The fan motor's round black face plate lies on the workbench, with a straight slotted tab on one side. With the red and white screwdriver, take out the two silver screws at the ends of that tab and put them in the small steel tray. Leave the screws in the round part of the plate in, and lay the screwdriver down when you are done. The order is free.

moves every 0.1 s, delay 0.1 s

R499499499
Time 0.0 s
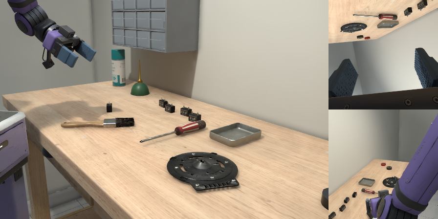C516 R438534480581555478528497596094e378420437

hold
R502500498502503500500
R506502495505507500500
R510504492508511501500
R514506489511515501500
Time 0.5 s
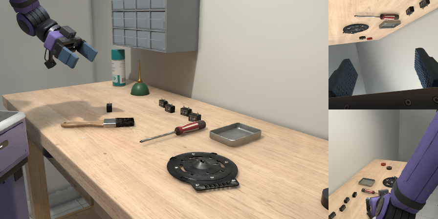C516 R440535479579556475535493594094e380420437

R518508485513519500500
R520509482516524500500e520504499
R524511479519528500500e524504497
R527512477521532499500e526505497
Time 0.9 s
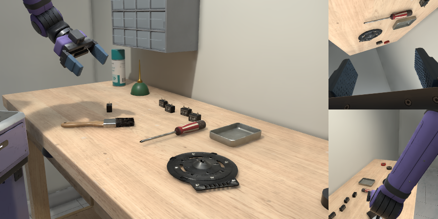C516 R450540471567565463566471569094e388422437

R528513476522535497500e527506496
R529513474523539496500e529506494
R530514472523542495500e530507493
R533514470523545493500e532508491
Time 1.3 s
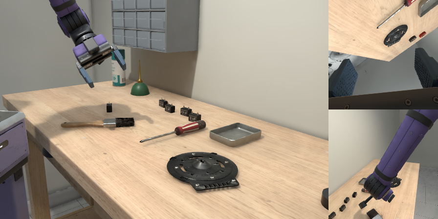C516 R463546460546576454587452509094e400425435

R534514469523546491500e533508488
R535514467523549490500e534508485
R534513469522549490500e533508483
R534512468520549490500e532508481
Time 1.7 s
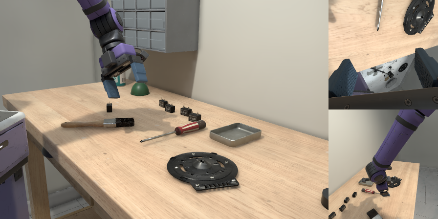C516 R476552449527585455565449444094e414428429

R535512466519550490500e532508479
R535510467518549489500e530508478
R534508466516548489500e528508477
R533507466514547490500e526508476
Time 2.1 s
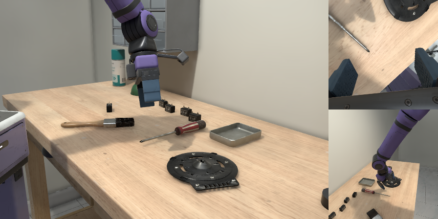C516 R494558433509594467489468406094e427432420

R530506468513543491500e523507477
R528505468511539492500e520507478
R526504469510536493500e518506479
R522503472509531493500e515505481
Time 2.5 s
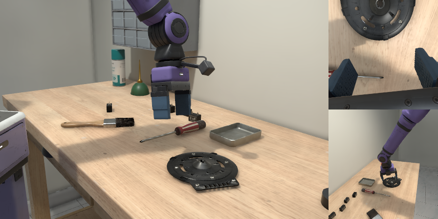C516 R505561421505597478438486423094e436435410

R519502475507527494500e512504483
R515501480506522496500
R512501484505517497500
R507500489503510498500
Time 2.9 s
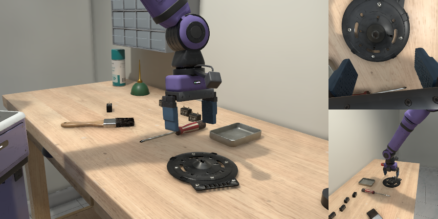C516 R514562411505599487411498454094e441437404

R503499494501505499500
hold
hold
hold
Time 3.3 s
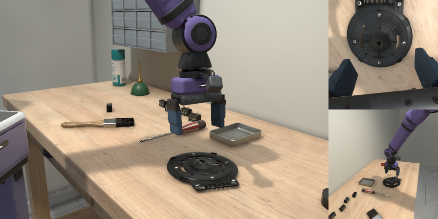C516 R515562409505599487409500458094e441437403

hold
hold
R498498501
hold
R498498500
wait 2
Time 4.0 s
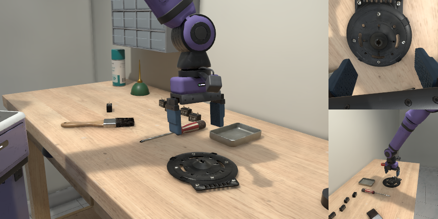C516 R515562409505599487409500457094e441437403

R505508489503500501469
R511518477506500502460
R512524472508500503460
R510526476508500504460
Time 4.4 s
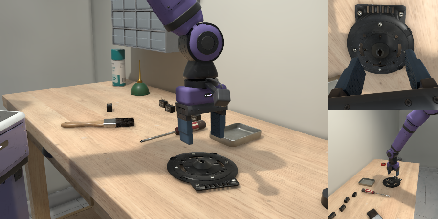C516 R519569402502600495410500457048e448441394

R508529482505500502477
R506532488503500501500
R502525495501500500500
R499517498
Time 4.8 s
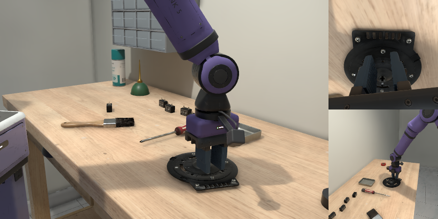C516 R522582396500600500409500458025e456450388

R499507501
hold
R499499500
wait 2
R500502500
R500504500
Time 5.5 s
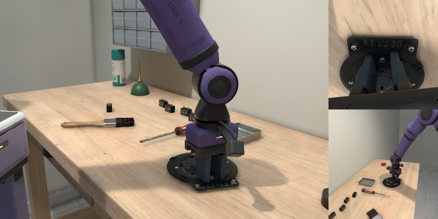C516 R521583396500600500409500458025e457451388

hold
hold
R499504500500500499495
R499503500500500499475
hold
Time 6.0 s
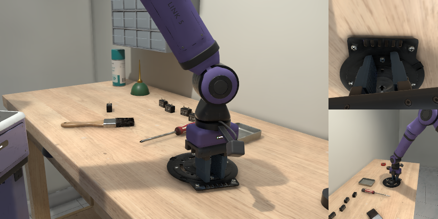C516 R521583396499600500409499457007e457451388

hold
hold
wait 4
R499501500500497499500
R498500500500495499500
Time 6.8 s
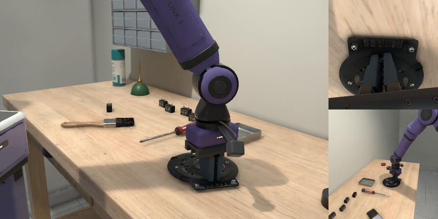C516 R521583396500600500410500456007e457451388

R496500500500492500500
R495500499500490500500
R494500498500488500500
R493500498500486500500
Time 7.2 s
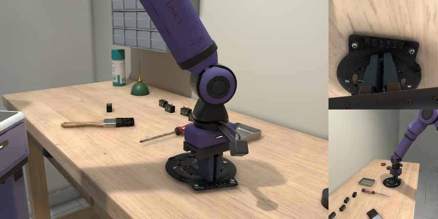C516 R520583396500600500417500444007e457450386

R493500499500484500500
R493500498500484500500
R493500498499484500500e500498489
R493500498499484500500e500499489
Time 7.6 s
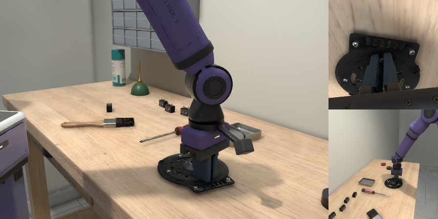C516 R517583395500600500435500424007e456449382

R493500498500484500500e500499490
R493500499500484500500
R493500498500484500500
R493500498500484500500
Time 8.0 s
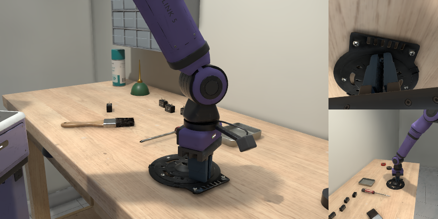C516 R515583395500600500452500412007e456448378

R493500498500484500500
R493500498500484500500
R493500498500484500500
R494500499500484499500
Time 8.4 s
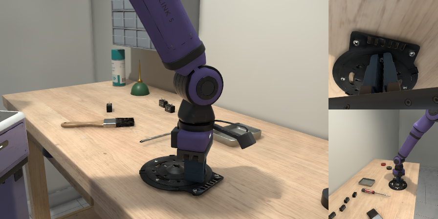C516 R512583394500600500477500403007e455448375

R494500498500484499500
R493500498500484500500
R493500498499484500500
R493500498499484500500
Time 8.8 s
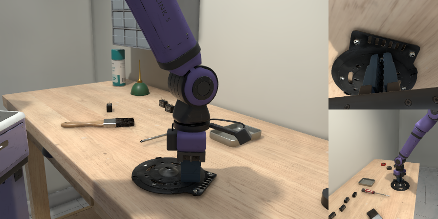C516 R510583393500600500498500400007e455447372

R493500498500484500500
R493500498500484500500
R493500498500484500500
R493500498500484500500
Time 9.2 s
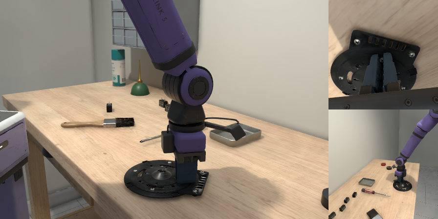C516 R508583392500600500522500402006e454446368

R493500498500484500500
R493500499500484500500
R493500499500484500500
R493500499500484500500
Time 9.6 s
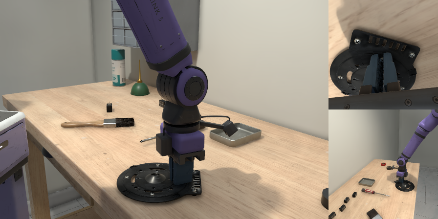C516 R505583391500600500547500412006e453446365

R494501499500484500500
R494501498500484500500
R493501499500485500500
R493501499500485500500
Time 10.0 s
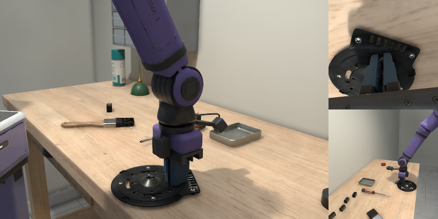C516 R503583391500600500566500425006e453446361

R493501499500484500500
R493501498499484500500
R493501498499484500500
R493501498500484500500
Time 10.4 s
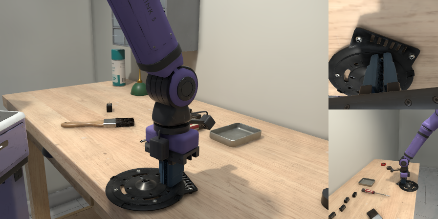C516 R501583390500600500581500441006e452446358

R493501499500484500500e500503488
R493501498500484500500
R493501498500484500500
R493501499500485500500
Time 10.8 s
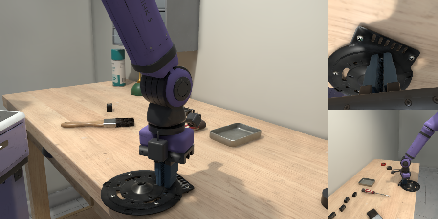C516 R498583389500600500593500464006e452446354

R494501499499487500500
R495501499499489500500
R495501499500491500500
R496501499500494500500
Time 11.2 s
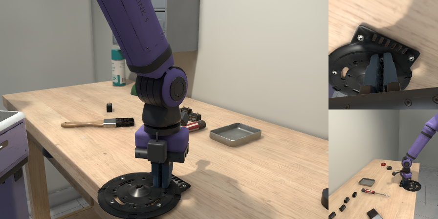C516 R496583389500600500598500479007e451446352

R498501500500497500500
hold
hold
R498500500499498500500
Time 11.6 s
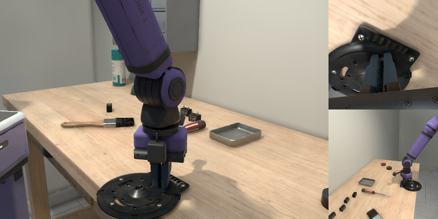C516 R496583389500600500598500481007e451446351

R498500500499495500500
R498500500500494500500
R499500499500493500500
R499500499499490500500
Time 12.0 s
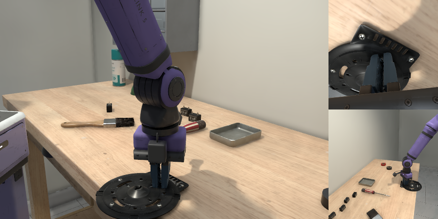C516 R496583389500600500600500491007e451446350

R499500498499488500500
R498500498500487500500
R498500498500487500500
R499500499499487500500
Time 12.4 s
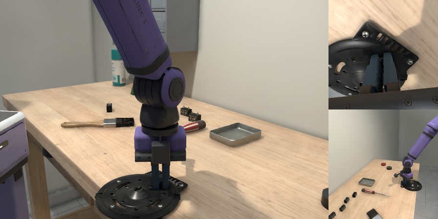C516 R496583388500600500599500510007e451448347

R499500499499487500500
R499500498500489500500
R498500498500491500500
R499500499500493500500
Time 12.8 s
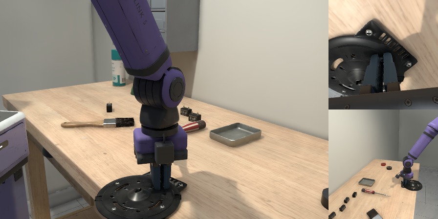C516 R496583387500600500597500524007e451449344

R499500500500495500500
hold
hold
R498500502499497500500
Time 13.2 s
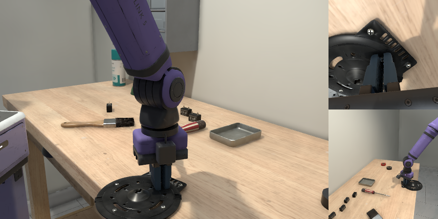C516 R496583387500600501596500529007e451449343

R496500504499495500500
R495500505500493500500
R496500506500492500500
R495500508500489500500
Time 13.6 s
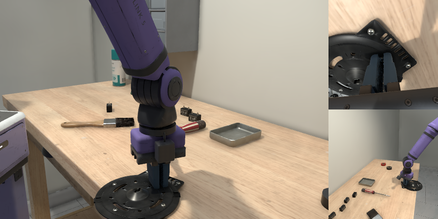C516 R494583389500600500592500538007e451449344

R494500510499487500500
R494500509499488500500
R495500508500490500500
R496500506500493500500
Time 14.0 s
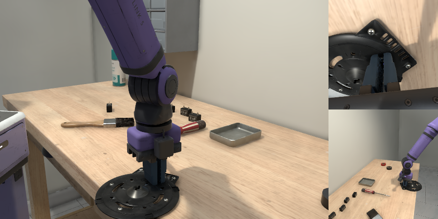C516 R492583393500600500583500555007e452449344

R497500505500495500500
R497500503500497500500
hold
R499500501
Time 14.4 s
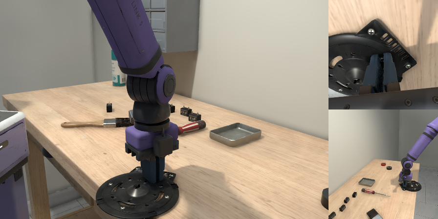C516 R492583394500600500581500558007e452450344

hold
R499500501500500500517
hold
R499499501
R500497500
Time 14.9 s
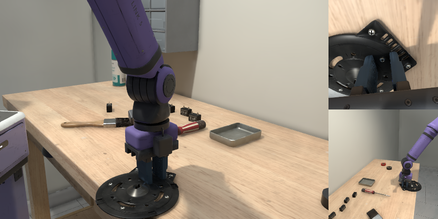C516 R491583394500600500581500558024e452450344

R500493500
R499484500e493493495
R499475500499500500520e488488493
R503470495
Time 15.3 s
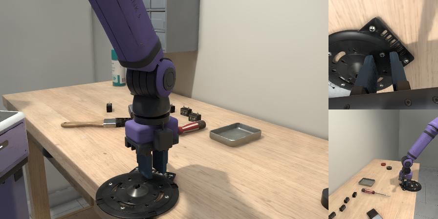C516 R492575394500600500581501558044e449446343

R507468490500500500528
R508469488
R508468488500500499521
R508467487
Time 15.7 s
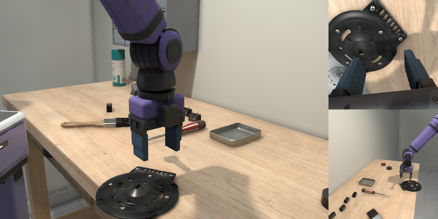C516 R496562388500600500581500558085e441440338

R507470488
R504482494
R501493498
hold
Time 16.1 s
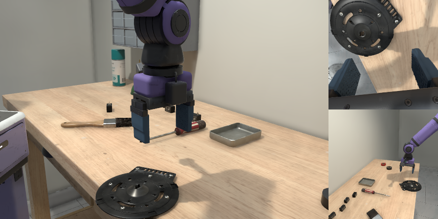C516 R497555386500600500581500558085e436437335

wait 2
R499500501
R500500503500502501500
R500501505500504501500
R501502507500505501500
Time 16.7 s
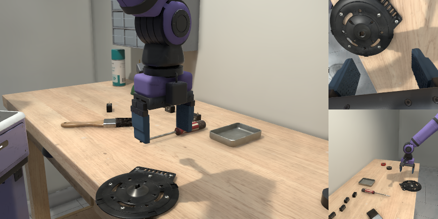C516 R498556386499600500582500557085e437437336

R501503510500507502500e508502511
R502505512500509502500e509502516
R502505514499510502500e510502518
R503505516499512502500e511502520
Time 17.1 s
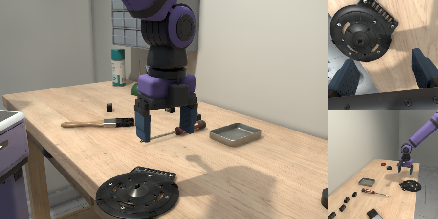C516 R499558391497600500588503547085e441438342

R503506519499513502500e511502523
R503507521499515502500e511503526
R504506523499516502500e511503529
R504506524499517502500e510503531
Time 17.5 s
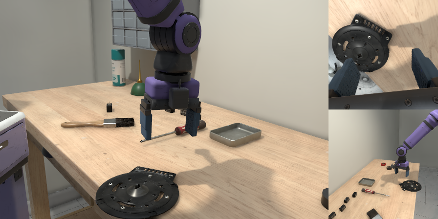C516 R501561400493600499597507524085e445439353

R505506526498518502500e510503533
R505506527498518502500e509503535
R505504528498518501500e507503536
R505503530498519500500e505502538
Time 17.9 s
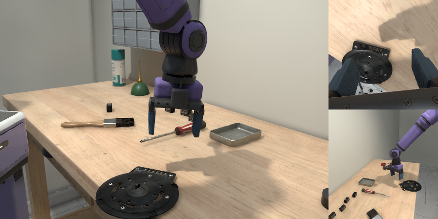C516 R503564412490599499599510497085e449440368

R505503531498519499500e503503539
R505502532498519499500e501503539
R504500532498519499500e500503538
R504499533498519498500e498503538
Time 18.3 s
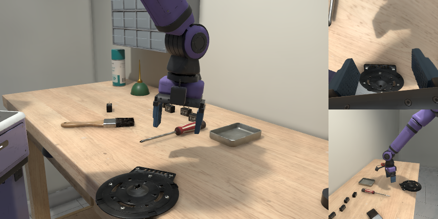C516 R505566424490599498595509471085e450441385

R504498533498518498500e496503537
R503497533499517497500e494502536
R503496532499516497500e493502534
R502495531499515497500e492502532
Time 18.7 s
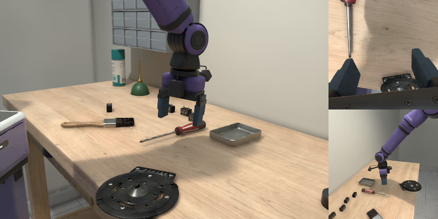C516 R507565440493600498583505444085e447442400

R502494530500514497500e491502530
R501493529501513497500e491501527
R500494526501512497500e491501523
R500494523501510497500e492501521
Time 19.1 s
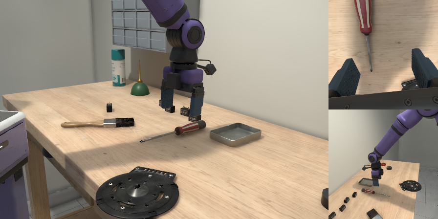C516 R508563451496600499571502430085e443443412

R500494520500509498500e492501518
R499495517500507498500e494501515
R499496514501505498500e495501511
R499496510501504499500e496500508
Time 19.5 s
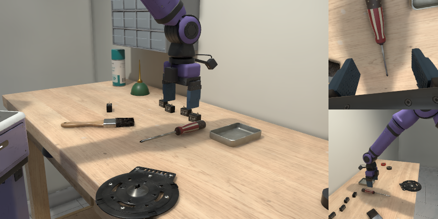C516 R508561460499600500562500421085e440443419

R499497506
R499498502500501499500
hold
hold
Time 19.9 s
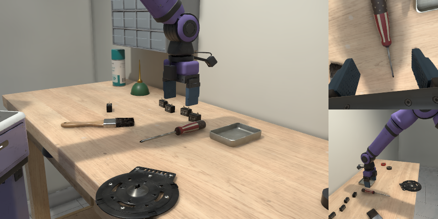C516 R508561462500600500560500420085e439443420

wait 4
R499499499
hold
hold
R510509507500499500484
R521520515500499500467
R524528518500499500500
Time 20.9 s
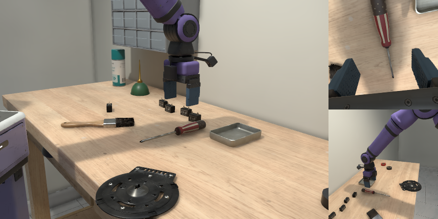C516 R513565464500600500560500420055e443449422

R521529517500499500492
R515533512
R509534507
R503525503
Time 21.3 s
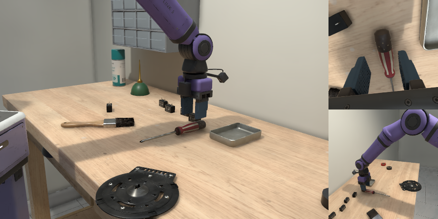C516 R519578470499600499561500421047e451463427

R500515501
R499507500
R499506499
R499503499
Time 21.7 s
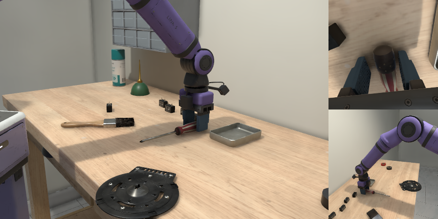C516 R520585470500600500561500421047e452467428

hold
R499499500
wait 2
R499501500
R499503500
hold
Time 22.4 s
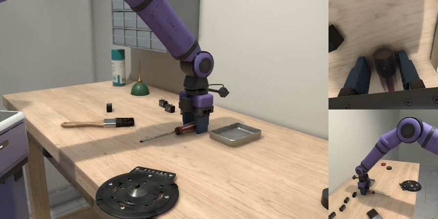C516 R520586470500600500561500421047e453468428

R499503499
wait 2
R499500499500500499490
R499498499500500499460
R499497499500500499460
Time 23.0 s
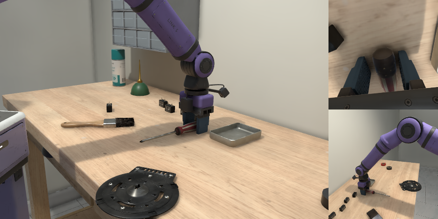C516 R520586470500600500561500421027e453467428

R499497500500500500473
hold
hold
hold
